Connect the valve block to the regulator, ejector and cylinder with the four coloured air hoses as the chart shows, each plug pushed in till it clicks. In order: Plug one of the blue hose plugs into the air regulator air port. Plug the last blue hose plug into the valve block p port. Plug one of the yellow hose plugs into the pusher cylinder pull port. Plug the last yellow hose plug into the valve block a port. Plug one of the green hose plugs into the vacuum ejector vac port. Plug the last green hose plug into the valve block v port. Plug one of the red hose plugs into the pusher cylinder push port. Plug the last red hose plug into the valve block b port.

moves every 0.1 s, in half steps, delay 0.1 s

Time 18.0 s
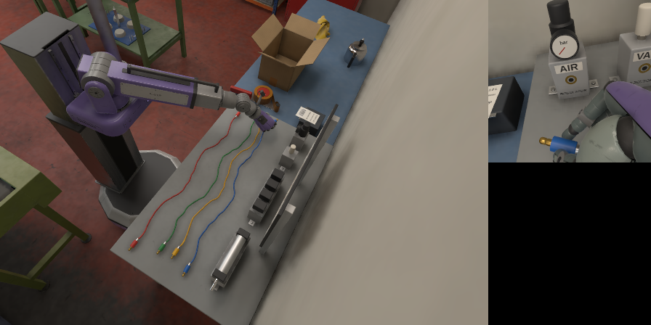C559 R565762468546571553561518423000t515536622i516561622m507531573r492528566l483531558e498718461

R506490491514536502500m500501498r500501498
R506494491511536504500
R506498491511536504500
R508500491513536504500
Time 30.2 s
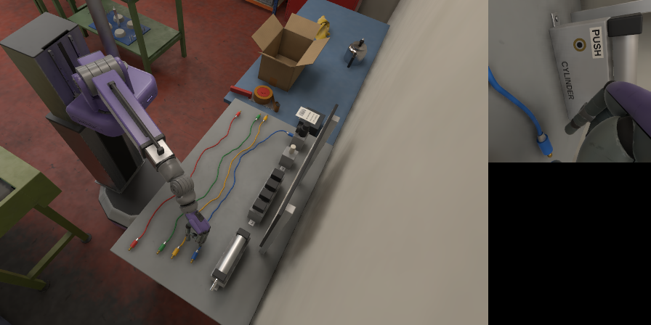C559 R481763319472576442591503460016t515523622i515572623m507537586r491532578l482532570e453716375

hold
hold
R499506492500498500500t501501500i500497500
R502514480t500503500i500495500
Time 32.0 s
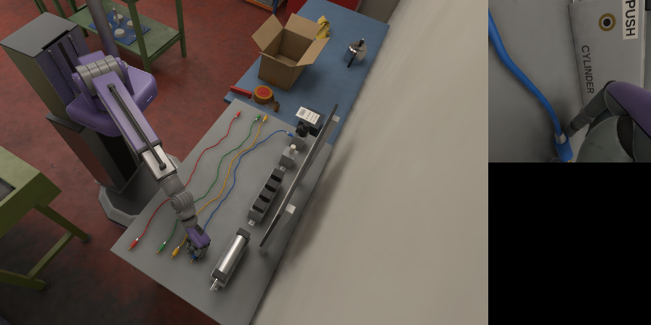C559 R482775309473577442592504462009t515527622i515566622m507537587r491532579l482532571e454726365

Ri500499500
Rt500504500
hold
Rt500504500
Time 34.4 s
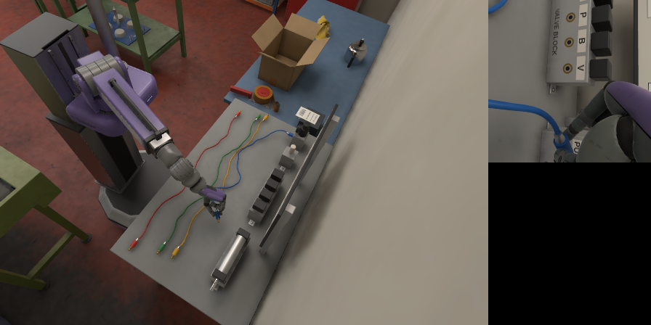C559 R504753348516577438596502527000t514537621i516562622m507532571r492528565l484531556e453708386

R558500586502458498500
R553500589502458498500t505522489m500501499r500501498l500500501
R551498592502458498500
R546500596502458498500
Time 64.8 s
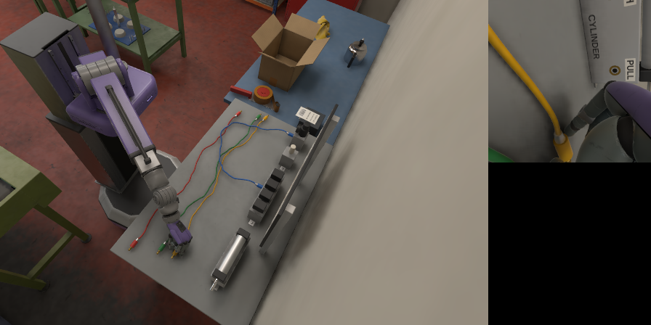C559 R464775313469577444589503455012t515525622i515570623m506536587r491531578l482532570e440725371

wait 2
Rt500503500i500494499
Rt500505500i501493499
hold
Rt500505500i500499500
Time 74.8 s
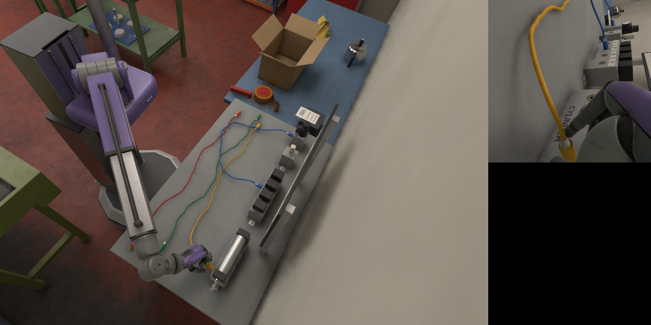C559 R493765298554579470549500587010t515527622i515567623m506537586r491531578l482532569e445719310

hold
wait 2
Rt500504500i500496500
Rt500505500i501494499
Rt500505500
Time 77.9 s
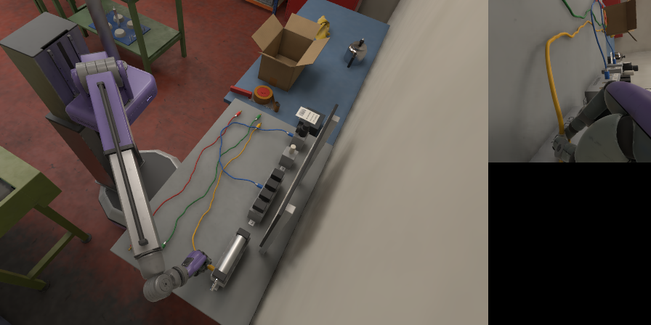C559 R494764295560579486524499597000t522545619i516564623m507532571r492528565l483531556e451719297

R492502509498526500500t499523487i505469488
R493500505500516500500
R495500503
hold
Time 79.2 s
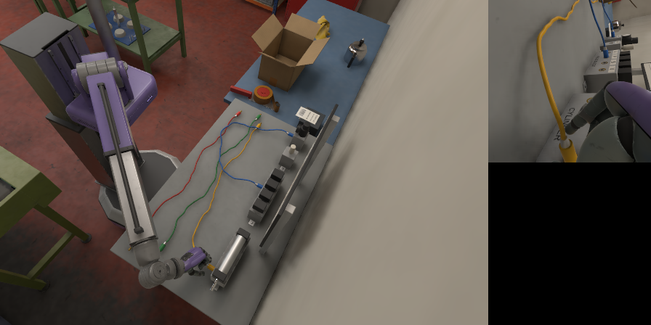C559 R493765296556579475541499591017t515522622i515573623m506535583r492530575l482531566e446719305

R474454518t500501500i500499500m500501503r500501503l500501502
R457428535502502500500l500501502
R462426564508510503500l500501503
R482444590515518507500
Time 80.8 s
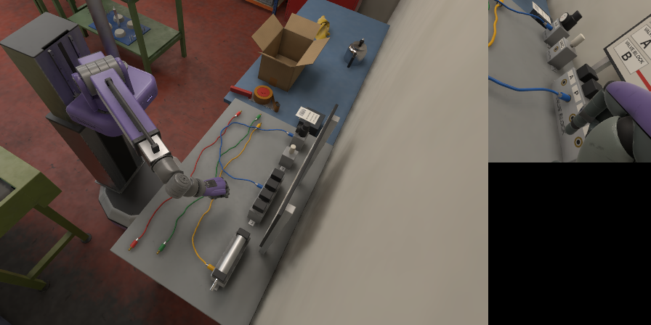C559 R505749367525597497588479542016t515523622i515572623m506536587r492531579l482532570e454704373

R541500603527528511500
R543500599525528510500
R546500598525528509500
R548500594525528509500
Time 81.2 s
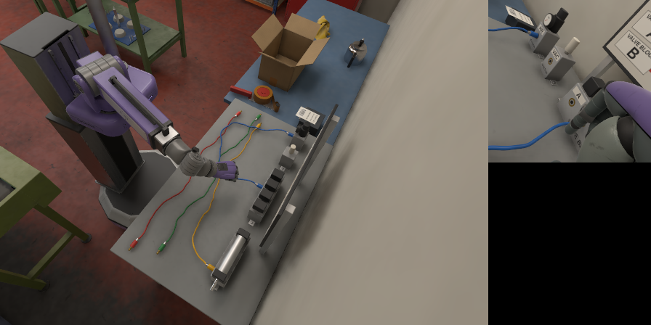C559 R513750386518598509595480523016t515523622i515572623m506536587r492531579l482532570e459703386

R552500595525530509500
R553500593525530510500
R552500595525528510500
R552500597527528511500
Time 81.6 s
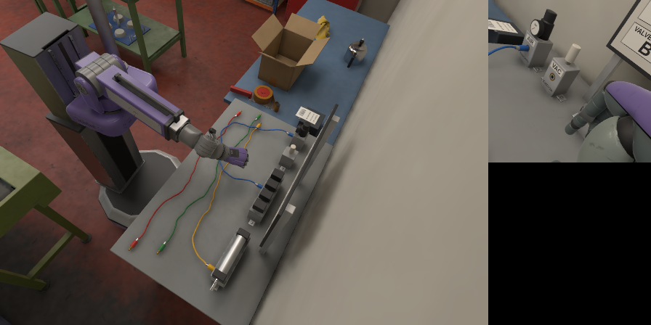C559 R524750406514597522599486499016t515523622i515572623m506536587r492531579l482532570e467704402

R547500600525528509500
R543500601525528509500
R537502602525528509500
R532508603525528510500
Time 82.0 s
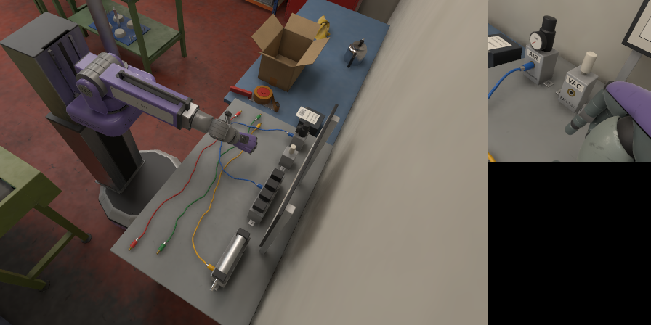C559 R533750427513592536597495478016t515523622i515572623m506536587r492531579l482532570e475704419

R526516606525528510500
R520526603525528509500
R513538600525528509500
R508546593523526508500
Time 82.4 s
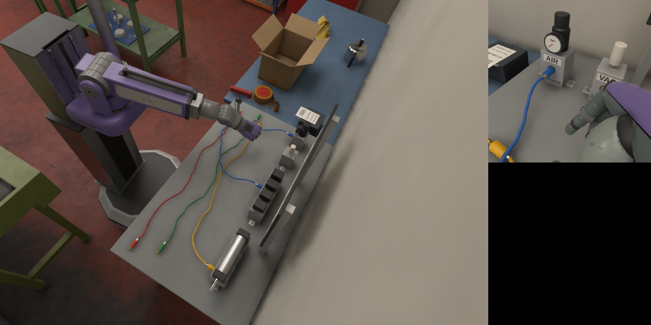C559 R539755449515586549591508459016t515523622i515572623m506536587r492531579l482532570e480706435

R505542574517520507500
R503534551513514506500
R502518525
hold
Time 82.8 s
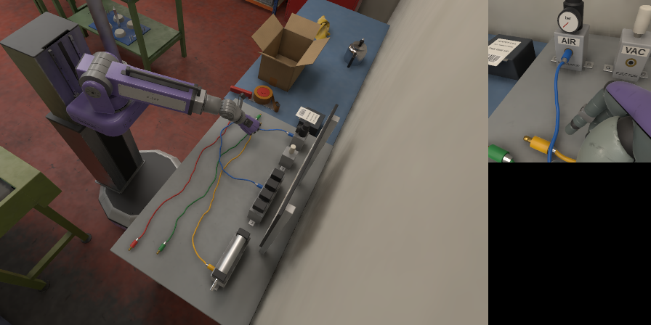C559 R540763463517581556584517449016t515523622i515572623m506536587r492531579l482532570e482714448

hold
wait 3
R497498495
hold
hold
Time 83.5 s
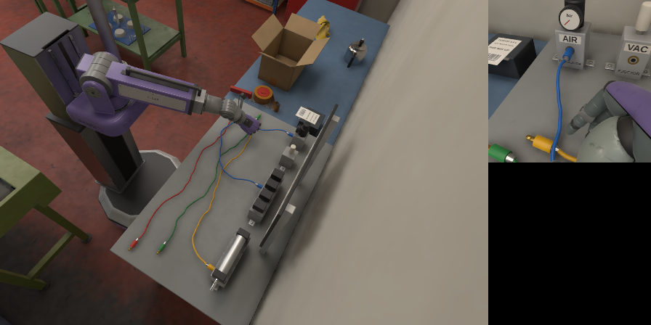C559 R541763463517581556584518449016t515523622i515572623m506536587r492531579l482532570e482714449

hold
R513508517497504493500t500501500i500497500
R529518534492506486500t500503500
R537526543491506482500
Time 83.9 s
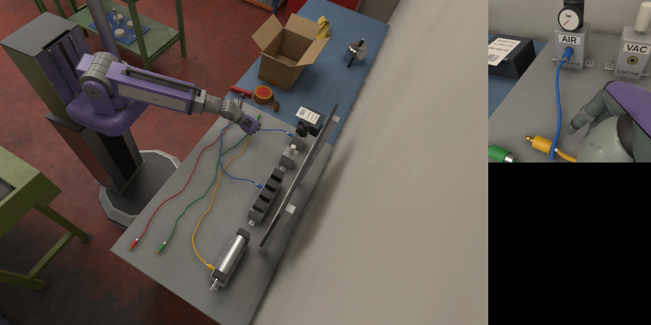C559 R541764464519581556584516448016t515523622i515572623m506536587r492531579l482532570e482715450

R533526541493506484500
R521530528496506489500
R510532512497504493500
R498528498
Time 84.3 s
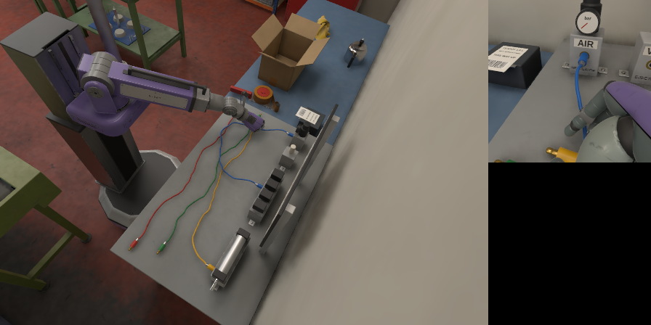C559 R549770472529582550583505444012t515526622i515569623m506536587r492531579l482532570e485722459

R492522488
R489512484
R491504484
R494500491
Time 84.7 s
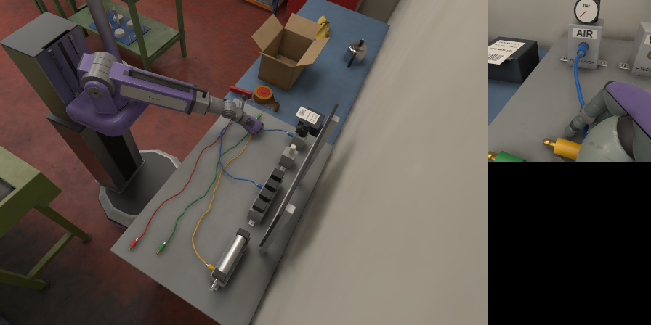C559 R548775471530581550583504444012t515526622i515569623m506536587r492531579l482532570e484727458

hold
hold
hold
Rt500502500i501494499
Rt500504500i501493499
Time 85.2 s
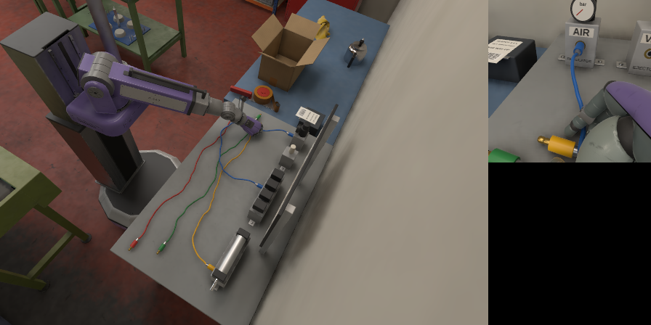C559 R547775470530582549583504444012t515526622i515570623m506536587r492531579l482532570e484727458

hold
Rt500504500i499500500
Rt500504500
Rt500504500i500501500
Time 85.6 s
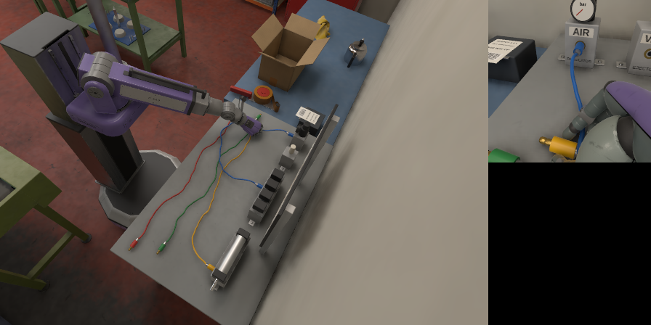C559 R547775470530582549583504444005t515529622i516563622m506536587r492531579l482532570e484727458

Rt500504500i500499500
Rt500504500
Rt500504500i500500501
Rt499499500i500498500
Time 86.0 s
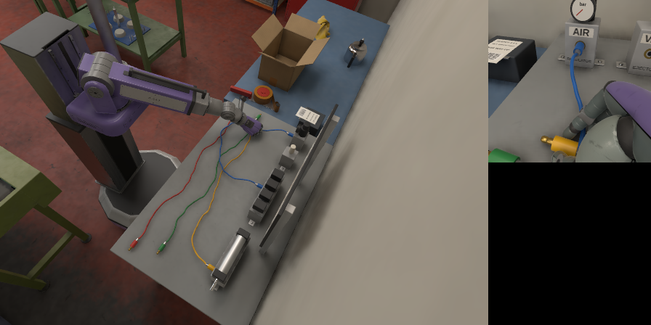C559 R547775470530582549583504444001t515534622i515564622m506536587r492531579l482532570e484727458

Ri500499500
Rt500507498i501492499m500500499r500500498l500500499
Rt502516494i503485496m500498496r500499496l501499496
Rt503522491i504479494
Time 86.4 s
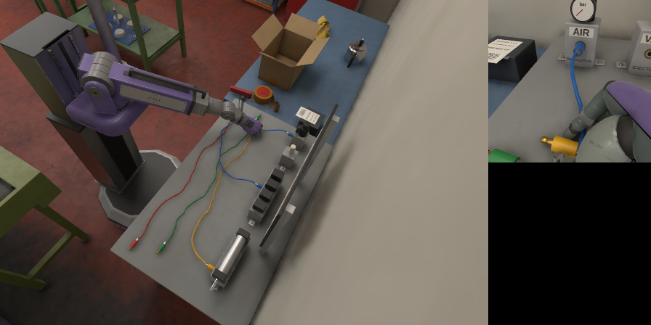C559 R547775470530582549583504444000t515534622i516562622m506536586r492531578l482532570e484727458

R496478491500504500500i503480494m500498496r500499496l502499496
R494444477500514500500i502480493m500498496r500499496l502500496
R493424462500524500500m500498496r500499496l501500496
R495426450498532500500m500499496r500499496l501499496
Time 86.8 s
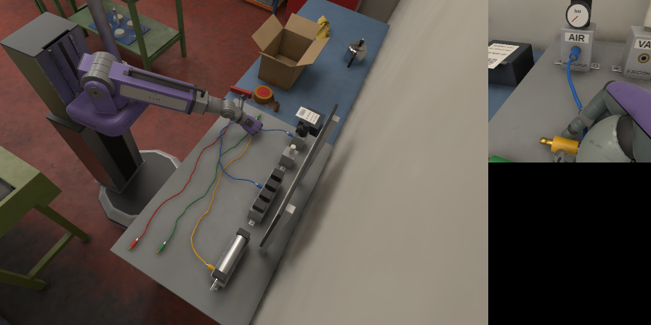C559 R547770468532582548580504440000t515536621i516561622m506534582r492530574l483531565e483723457

R498438443498536500500m500499496r500499496l500499496
R502450441498538498500m500499496r500499496l500499496
R500460441498540500500m500499496r500499496
R496472440498538500500m500499496r500499496l500500498
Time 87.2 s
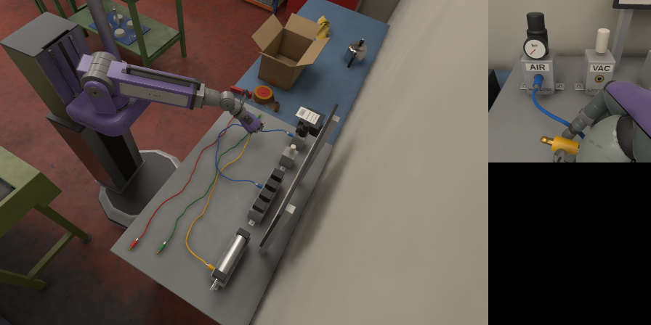C559 R547756456544582537562503421000t515536621i516561622m507532576r492529569l483530559e481711457

R493482438498538500500m500500496r500500496l500501498
R487490435498538500500
R483496436498540500500
R479498435498540500500m500500497r500500497
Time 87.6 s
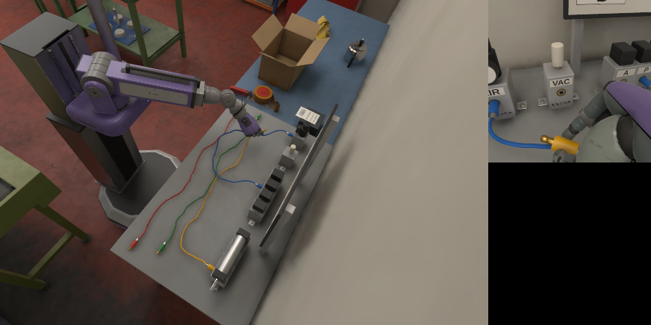C559 R546753444551582526542503409000t515536621i516561622m507532573r492529565l483531557e481709455

R475498437498538500500
R470498438498538500500
R470500438498538500500
R470500438498538502500
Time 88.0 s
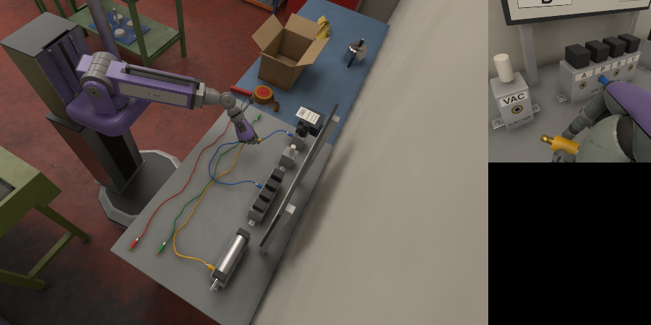C559 R542753431556582511516502401000t516536622i516561622m507532570r492528564l483531556e481709453

R473498436498538502500
R475498437498538502500
R479500437498538500500
R485500438500538500500
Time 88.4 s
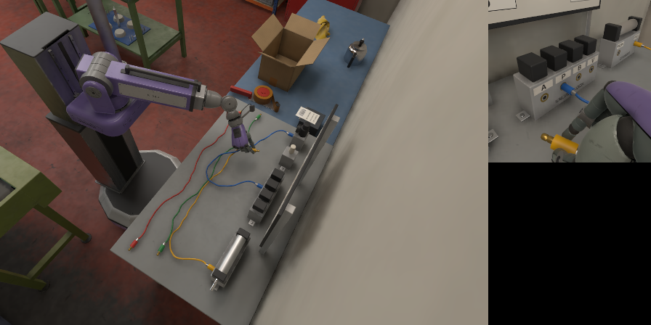C559 R536753418557582495490501401000t517536622i516561622m507532570r492528564l483531556e483710450

R497508438500538500500
R516524436498538502500
R531538442498534502500
R538542458498524500500
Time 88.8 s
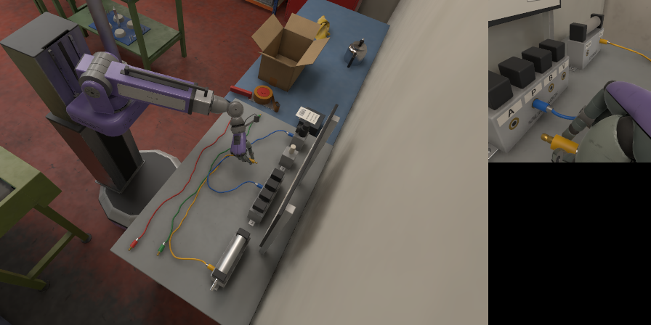C559 R537757403553582478461500408000t517536622i516561622m507532570r492528564l483531556e496714443

R536538472500514500500t500520492
R526530482500508500500
R516516491500506500500
hold
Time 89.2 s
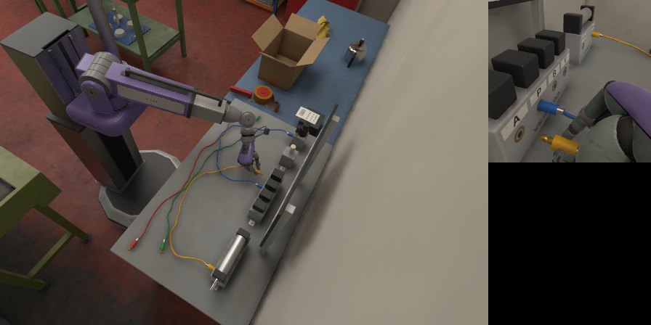C559 R543764398550582473452500412000t516536622i516561622m507532570r492528564l483531556e504719440

hold
hold
R498498498
hold
R505498495502500502500
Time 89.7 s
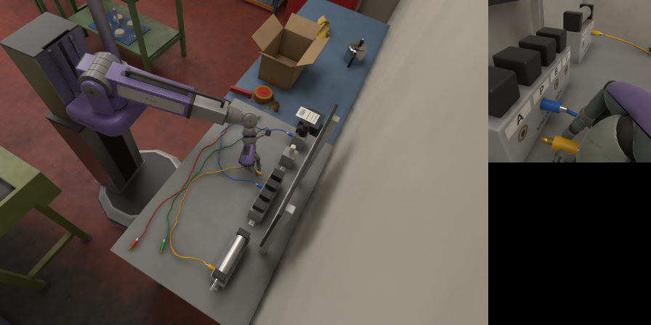C559 R544764398550582472451500413000t515536622i516561622m507532570r492528564l483531556e505720440

R511498494
R516498491503502505500
R516496489503502505500
R516496489
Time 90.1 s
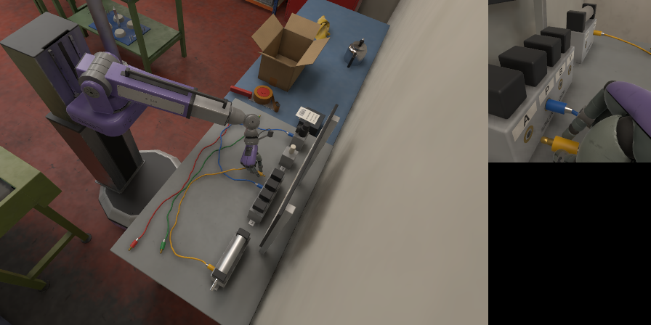C559 R546765397548583473451500413000t514536622i516561622m507532570r492528564l483531556e508719439

R512496492
R509498494
R509498494
R510498492
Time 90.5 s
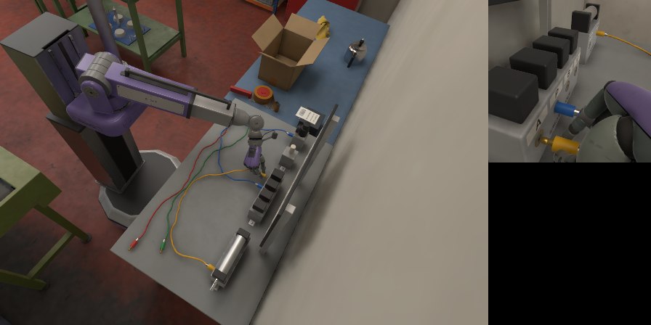C559 R549764395547584473450500413000t514536622i516561622m507532570r492528564l483531556e512719437

R507498493
hold
hold
hold
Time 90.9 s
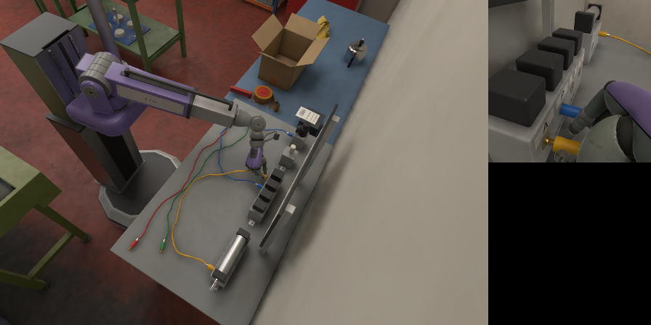C559 R550764394547584473450500413000t513536621i516562622m507532570r492528564l483531556e514719436

Rt506529485i506468487m500501501r499501499l501500502
R502500500500500500500t508538476i508459479
R502500500500502500500i509459478l501500501
R504500499t509538476i509458478
R509500497500506500500i509458477m500500499
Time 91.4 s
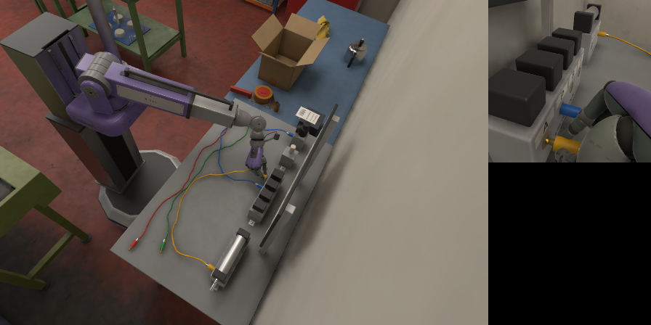C559 R551764394546584472449500414000t514538621i516562622m507533571r492529564l483531557e515719437

R513500496500510500500
R517500495500514500500
R519500493500516500500
R519500493500516498500
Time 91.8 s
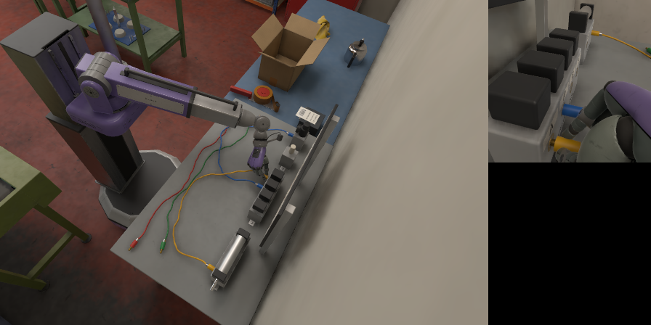C559 R552764393544584469443500418000t512538621i516562622m507533570r492529564l483531557e519719437

R521502494500516498500
R521504496500516500500
R520504500500516500500t512536477
hold
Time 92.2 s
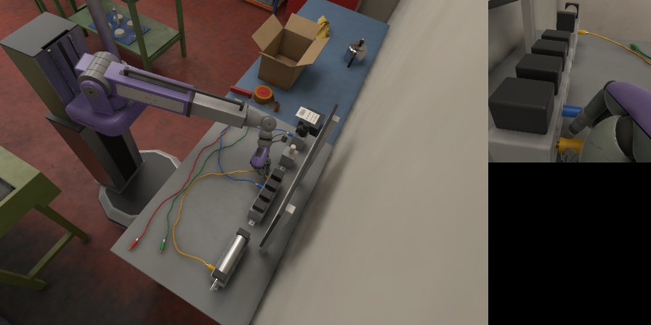C559 R554764393539584463433499426000t508541619i516563622m507533570r492529564l483531557e525719437

hold
hold
R513506496500502498500t514532480
R517506497500506498500
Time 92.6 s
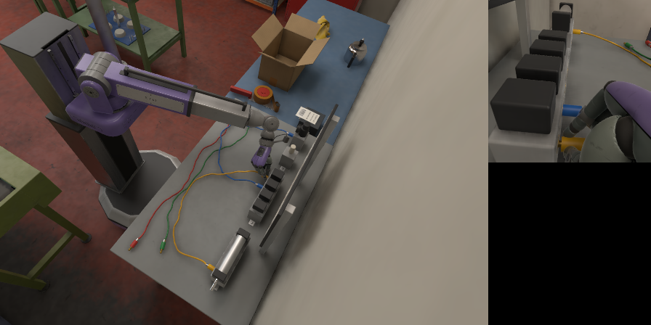C559 R555764393538584462430499429000t506543618i515565623m507533570r492529564l483531557e529719437

R519506495500506498500
R517506495500506500500
R515508495
hold
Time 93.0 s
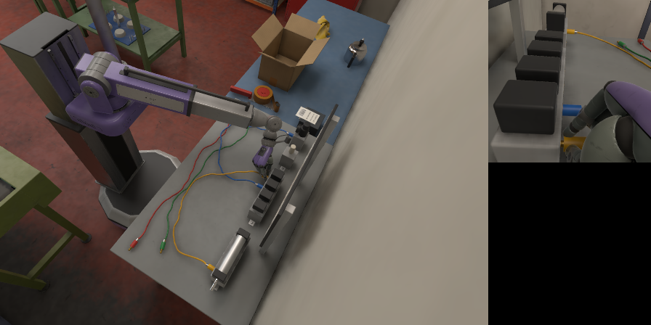C559 R555764393536584459426499433000t505546617i516565623m507533570r492529564l483531557e532719437

R513508496
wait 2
R515508497502500498500
R517508497502504498500
R517508495500506498500
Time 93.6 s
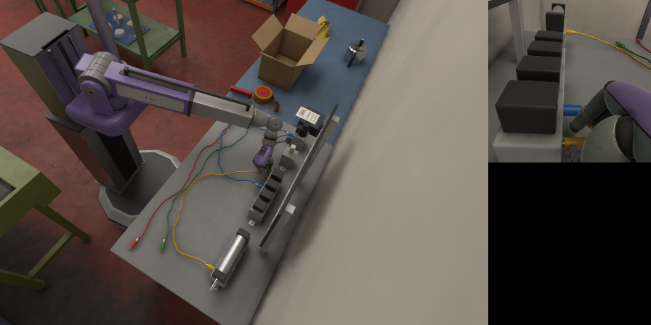C559 R556763393535584459425499434000t506548617i516565623m507533570r492529564l483531557e533719437

R517512497500506498500t512522486i508458480
Rt510517490i506465485m500500501r500500499
Rt508511494i505471489m500500502l501500502
Rt507506498i503477493m500500503r500500501l501500503
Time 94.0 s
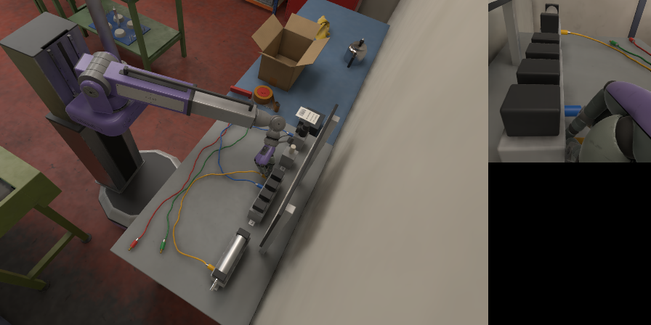C559 R556763393534584457422499437000t510551615i516562622m507533570r492529564l483531557e535719437

Rt506501501i502483495m500500505r500500502l501500504
R513516496t505495503i502489497m500500506r499501503l500500505
R506514499500492498500t505494503i502491498r499500503l501500504
R494510501499480496500t504488504i500496499m499501506r500500503l500501506
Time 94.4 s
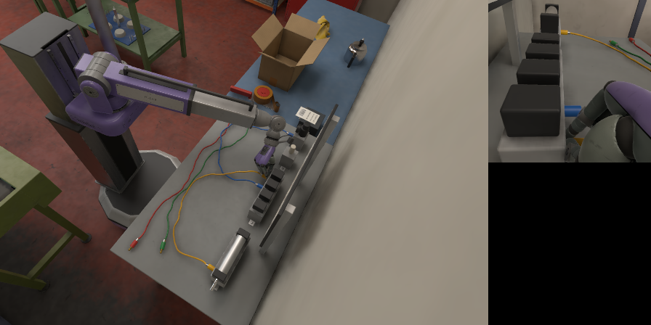C559 R556763393534584457423499437000t511549616i516562622m507533572r492529568l483531560e534719437

R481504505497472493500t503481506i499503501m499501509r500501503l500501505
R472498509497470493500t503480506i499506501m499503513r500501503l499501506
R466494510497470493500t502482504i498508501r500501503
R462488509497470493500t501492501i499505500m500502507r500501503
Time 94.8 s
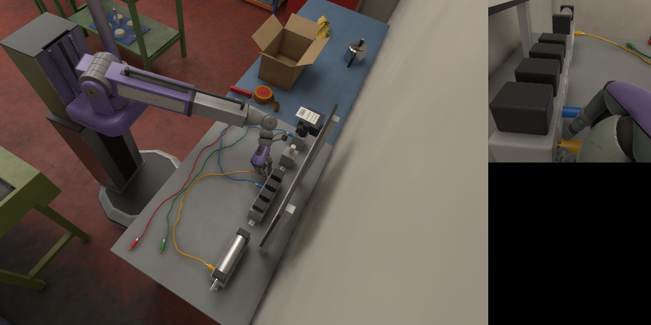C559 R554763394543582462433500425000t514534621i516564623m506534580r492530573l482532565e524719439

R466492506497474493500t500498500i499502500m500501503r500501503l500501502
R475504504497478495500i500499500r499501503l500501502
R486516500496484497500i500499500
R494520499
